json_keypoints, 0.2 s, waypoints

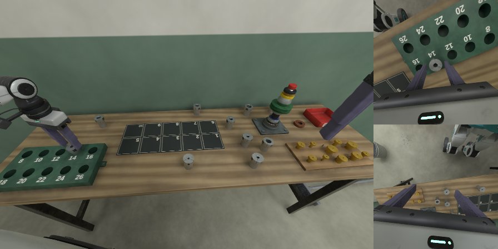R 400 -299 326, 0 0 -100, 0 100 0, 128. L 396 558 81, 0 0 -100, 0 100 0, 58. Base. Camera 150 17 537, 70 15 -70, 21 -98 0
{"right": {"points": [400.0, -299.4, 446.3, 400.0, -373.3, 326.2, 400.1, -225.3, 326.4]}, "left": {"points": [396.4, 557.7, 201.0, 396.0, 596.6, 81.1, 396.2, 519.1, 81.0]}, "base": [0.0, 0.0, 0.000]}

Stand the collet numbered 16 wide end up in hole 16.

{"right": {"points": [399.9, -299.4, 446.5, 400.0, -373.3, 326.4, 400.1, -225.3, 326.6]}, "left": {"points": [400.1, 554.5, 238.0, 399.9, 592.4, 117.8, 400.1, 514.9, 118.3]}}
